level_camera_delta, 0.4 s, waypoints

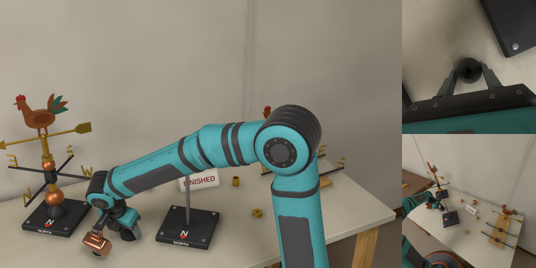R -225 976 1165, 18 93 33, 88 0 -47, 57. Camera 992, 0 48 88, 100 1 0

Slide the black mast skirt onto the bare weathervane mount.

R501485500501500501490
